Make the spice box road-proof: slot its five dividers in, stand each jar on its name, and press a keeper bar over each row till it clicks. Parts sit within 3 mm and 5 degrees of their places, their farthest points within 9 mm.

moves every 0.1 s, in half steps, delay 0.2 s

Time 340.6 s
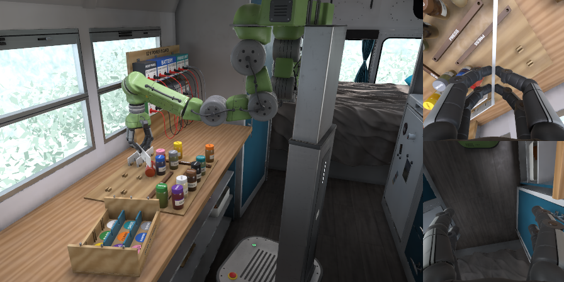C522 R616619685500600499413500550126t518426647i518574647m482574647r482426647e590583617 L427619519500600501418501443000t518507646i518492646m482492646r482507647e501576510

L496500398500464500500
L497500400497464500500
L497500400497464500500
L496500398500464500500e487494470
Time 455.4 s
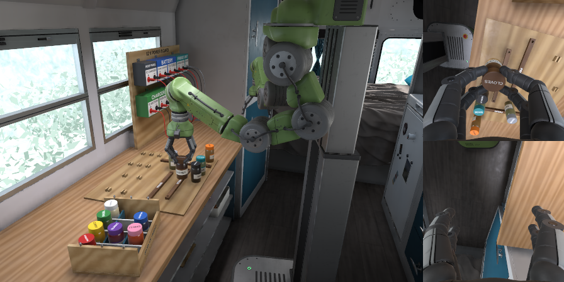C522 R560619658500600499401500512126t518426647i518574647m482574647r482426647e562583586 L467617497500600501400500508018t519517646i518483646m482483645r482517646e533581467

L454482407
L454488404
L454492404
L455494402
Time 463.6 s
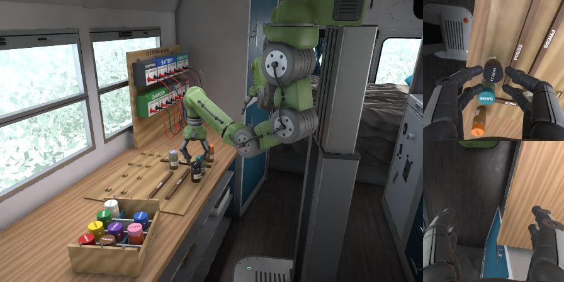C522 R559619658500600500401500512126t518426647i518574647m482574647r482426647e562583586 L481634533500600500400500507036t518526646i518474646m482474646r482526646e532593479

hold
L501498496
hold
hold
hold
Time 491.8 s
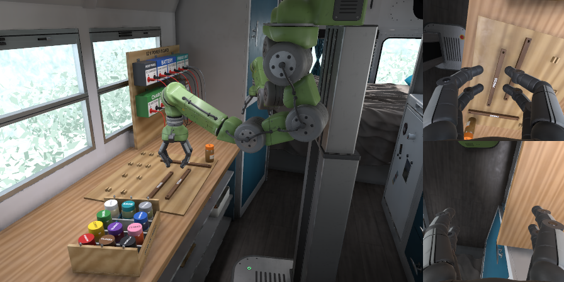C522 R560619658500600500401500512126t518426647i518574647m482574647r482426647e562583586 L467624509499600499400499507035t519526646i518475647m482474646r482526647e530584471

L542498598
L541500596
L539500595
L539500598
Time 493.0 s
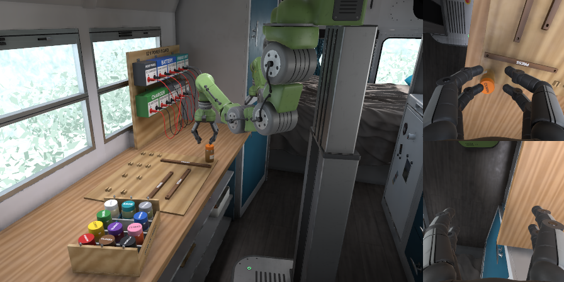C522 R560619658500600500401500511126t518426647i518574647m482574647r482426647e562584586 L492628574500600498400500507035t519526646i518475647m482474646r482526647e526581507

L508526521
L502514504
hold
L500498497
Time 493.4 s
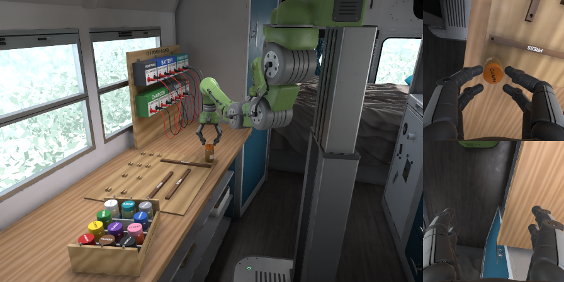C522 R560619658500600500401500512126t518426647i518574647m482574647r482426647e562583586 L495634581500600499400500507035t519526646i518475647m482474646r482526647e526581511

hold
L501506498t500496501i500505500m500504501r500494500
L501522498503500500500
L501528498t500495500i500505500m500504500
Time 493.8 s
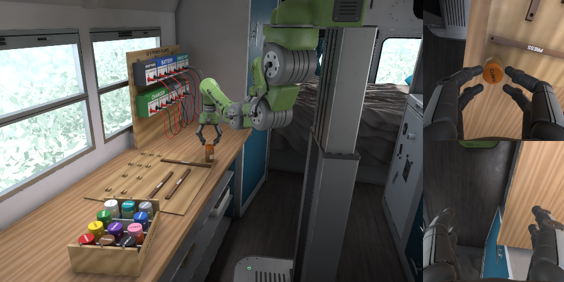C522 R560619658500600500401500512126t518426647i518574647m482574647r482426647e562583586 L495634581499600500400499507034t519525647i518475647m482475646r482525647e526581511

L501522496t500494500i500505500m500506500r500494500
L503512497t500494500i500501500m500506500r500494500
L503506497t500494500i500499500m500505500r500499500
Lt500496498i500507498m500505498r500494498
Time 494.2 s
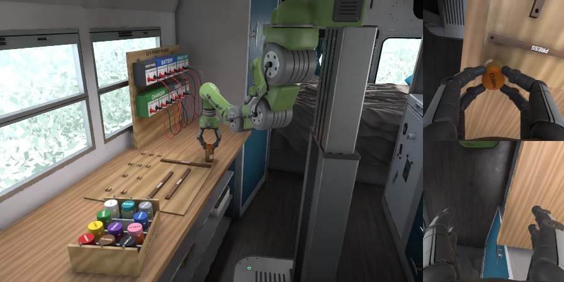C522 R560619658500600500401500512126t518426647i518574647m482574647r482426647e562583586 L495639581500600501400500507023t519519647i518480647m482480647r482519647e527584510

Lt500490495i500518493m500515493r500484493
Lt500484492i500527488m500524488r500475488
Lt500482492i500527488m500526488r500473487
L501486496m500524490
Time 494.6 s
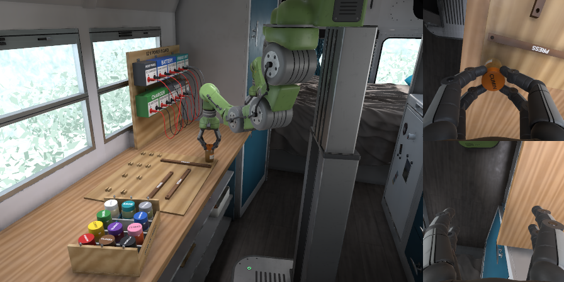C522 R560619658500600500401500512126t518426647i518574647m482574647r482426647e562584586 L495639581500600501400500507018t519517646i518482646m482482646r482517646e527584510

L500462494i500525489m500524490r500475489
L493436481
L485422460
L475422441
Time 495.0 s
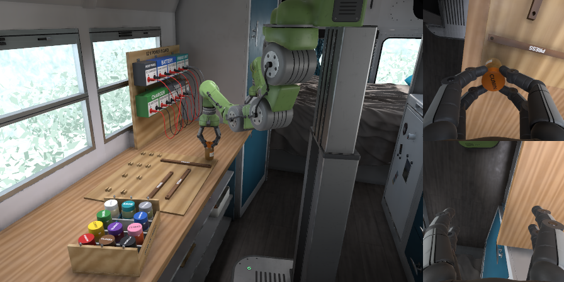C522 R559619658500600499401500512126t518426647i518574647m482574647r482426647e562583586 L494632579500600501400499507017t519516646i518483646m482483646r482516646e526582509

L465434422
L460450409498500499500
Re500502503 L457464404e496476444
L456472401
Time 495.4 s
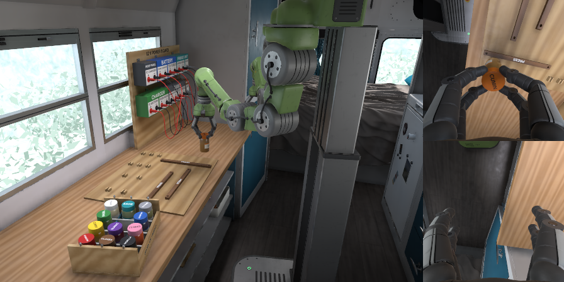C522 R560619658500600499401500512126t518426647i518574647m482574647r482426647e562583586 L487618564500600502400499507017t519516646i518483646m482483646r482516646e525579500

L456480398
L456486398
L455488400
L453494398
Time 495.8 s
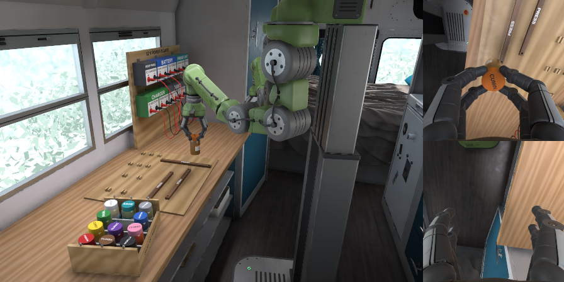C522 R560619658500600499401500512126t518426647i518574647m482574647r482426647e562584586 L477614542500600502400500507017t519516646i518483646m482483646r482516646e525576487

L455496397
L455498397
L455498397
L455500397
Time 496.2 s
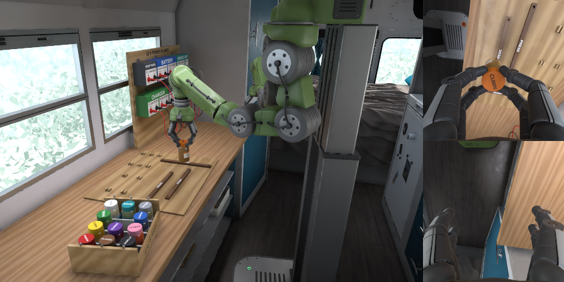C522 R560619658500600499401500512126t518426647i518574647m482574647r482426647e562584586 L467613521500600502400500507017t519516646i518483646m482483646r482516646e526575477

L455500397
L455500397
L453500398
L455500400
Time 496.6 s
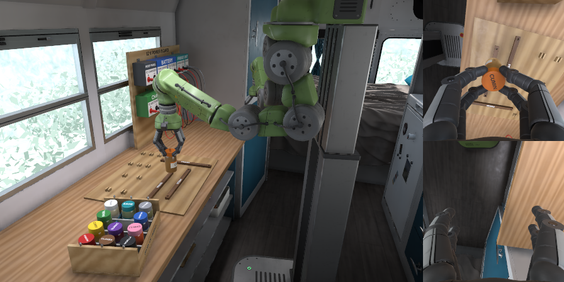C522 R560619658500600499401500512126t518426647i518574647m482574647r482426647e562584586 L457613499500600501400500507017t519516646i518483646m482483646r482516646e525574470

L456498398
L456498398
L455500400t498484493i501525489m501524489r501475488
L455502400
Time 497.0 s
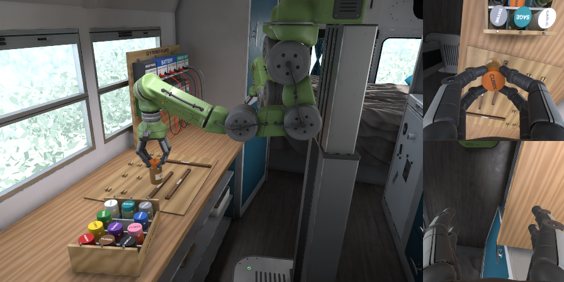C522 R560619658500600499401500512126t518426647i518574647m482574647r482426647e562584586 L447613477500600501400500507017t519516646i518483646m482483646r482516646e519572464

L455500397
L456500401
L458502405
L463504417t499483493i501525489m501524489r501475488
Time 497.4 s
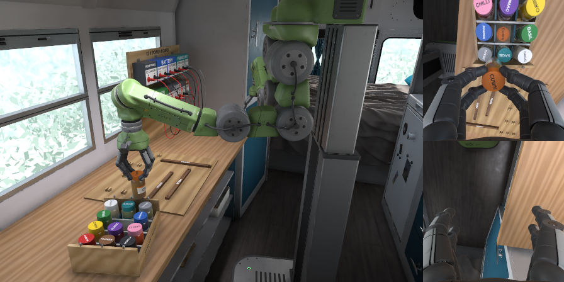C522 R559619658500600500401500512126t518426647i518574647m482574647r482426647e562584586 L437614455501600501400501507018t519516646i518483646m482483646r482516646e511570458

L473504437
L485504460
Li501525489m501524489r501475488
Li501525489m501524489r501475488
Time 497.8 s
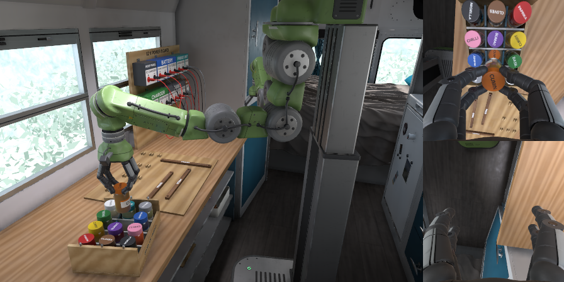C522 R559619658500600500401500512126t518426647i518574647m482574647r482426647e562584586 L430615441501600501400501507018t519517646i518483646m482483646r482516646e504569452

Li501525489m501524489r501475488
Li501525489m501524489r501475488
Li501525489m501524489r501475488
L501502498i501525489m501524489r501475488
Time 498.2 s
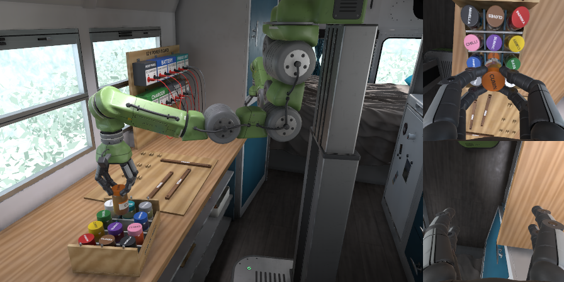C522 R560619658500600500401500512126t518426647i518574647m482574647r482426647e562584586 L430615441500600501400500507018t519517646i518483646m482483646r482516646e504569452

L500514500i501525489m501524489r501475488
L500530503499500502500i501525489m501524489r501475488
L502554501i501525489m501524489r501475488
L503570500i501525489m501524489r501475488
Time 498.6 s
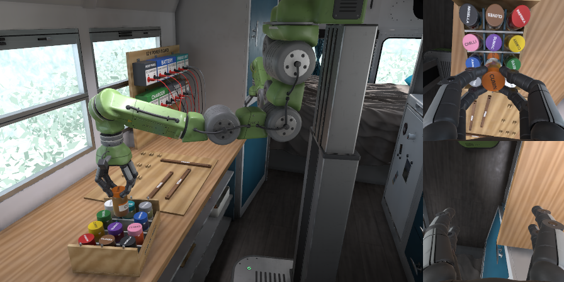C522 R559619658500600500401500512126t518426647i518574647m482574647r482426647e562584586 L430619441500600500400500507018t519517646i518483646m482483646r482516646e505571452

L501570498i501525489m501524489r501475488
L501562498i501525489m501524489r501475488
L501544498i501524489m501524489r501475488
L503530500i501524489m501524489r501475488
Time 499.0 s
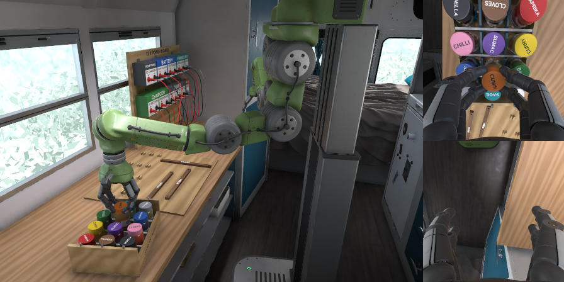C522 R559619658500600500401500512126t518426647i518574647m482574647r482426647e562584586 L430634441500600500400500507018t519517646i518483646m482483646r482516646e506579453

L501516498i501525489m501524489r501475488
L503508500i501525489m501524489r501475488
L501502498i501524489m501524489r501475488
Li501524489m501524489r501475488
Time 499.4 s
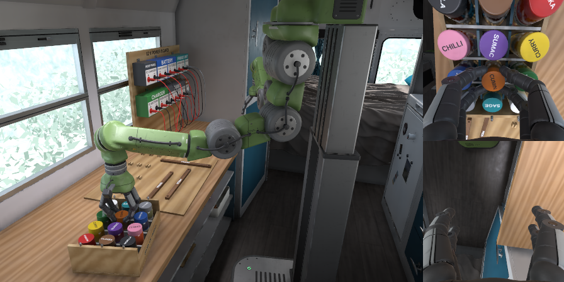C522 R560619658500600500401500512126t518426647i518574647m482574647r482426647e562584586 L430639441500600500400500507018t519517646i518483646m482483646r482516646e506581453

Li501525489m501524489r501475488
Li501525489m501524489r501475488
Lt499487495i501519493m501518493r501481492
Lt500496498i500507498m500506498r500493498
Lt500501500i500499500m500499500r500501500
Lt500501500m500499500r500501500
Lt500502500i500499500m500499500r500501500
Lt500502500i500498500m500498500r500502500
Lt500505500i500495500m500495500r500505500
Lt499505500i500494500m500494500r500506500
Li500495500m500496500r500505500
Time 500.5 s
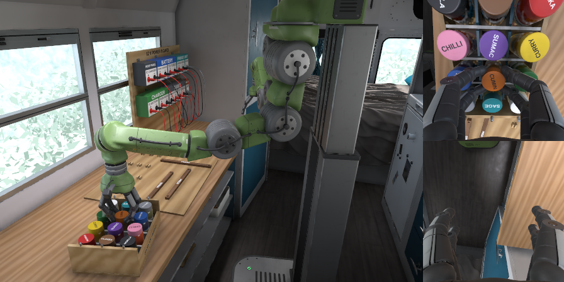C522 R560619658500600500401500512126t518426647i518574647m482574647r482426647e562584586 L430639441500600500400500507024t519520646i518480646m482480646r482519646e506581453

Li500498500
L501496498r500501500
L501482498i500501500
L503468503
